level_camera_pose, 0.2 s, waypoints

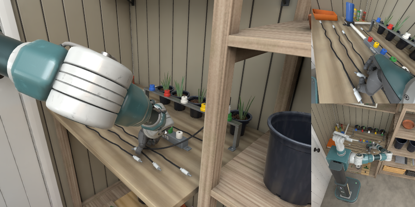R -65 472 665, -36 93 6, 17 0 98, 14, tips 17 26 106, 17 68 108, 6 43 74, -10 40 66, -22 39 60. Base. Camera 480, -1 41 91, 100 2 0
R484618416464593506517500598014t500500500i500500500m500500500r500500500l500500500 B500500500

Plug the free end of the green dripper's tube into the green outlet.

R484621416465593506517500598014i499500500 B501501500
